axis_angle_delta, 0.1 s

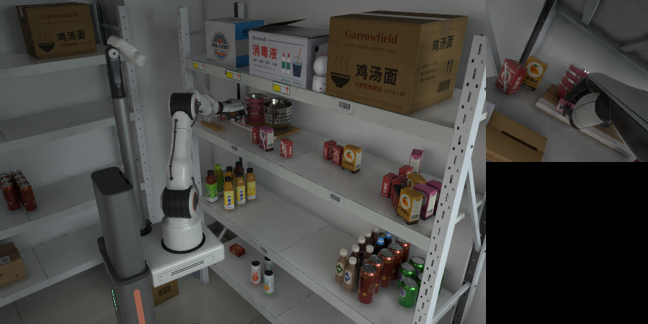R 639 547 38, 46 18 -87, 87 12 49, 0, tips 26 77 167, 31 97 180, 6 96 178, -14 57 94, -31 55 84. Camera -386 -1224 768, 46 78 -43, 85 -52 -3

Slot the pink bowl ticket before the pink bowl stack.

position: -0.6 0.2 2.9; rotation: -1.00 0.06 0.01 0.6; gripper: 0.6; thumb: 0.0 -0.7 0.1; index: -0.1 0.4 -0.1; middle: 0.0 0.4 -0.1; ring: 0.0 0.1 0.0; little: 0.1 0.0 -0.1
